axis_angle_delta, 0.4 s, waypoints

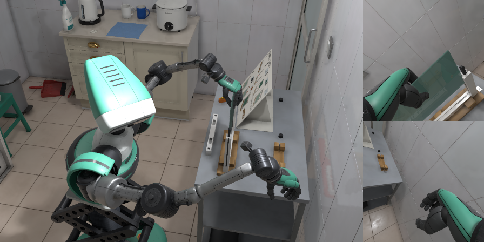R 700 -182 1117, 0 0 -100, 80 60 0, 30, tips 15 25 125, 21 69 125, 4 69 126, -13 70 121, -27 72 109. L 501 340 1072, 12 -2 -99, -98 14 -12, 0, tips 16 -39 124, 21 -52 126, 5 -51 124, -13 -48 121, -27 -47 109. Base. Camera 581 -1042 2049, -17 77 -61, 98 21 -1

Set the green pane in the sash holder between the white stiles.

right position: 0.0 0.0 0.0; gripper: 3.0; thumb: 0.0 0.0 0.0; index: 0.0 0.0 0.1; middle: 0.0 0.0 0.0; ring: 0.0 0.0 0.0; little: 0.0 0.0 0.0
left position: 0.0 0.0 -7.4; rotation: 0.54 -0.84 -0.01 0.4; thumb: -0.2 -3.8 -2.2; index: -0.3 3.0 -1.7; middle: -0.1 0.5 -0.2; ring: 0.1 0.5 -0.2; little: 0.0 0.1 0.0
base: 0.0 0.0 0.0
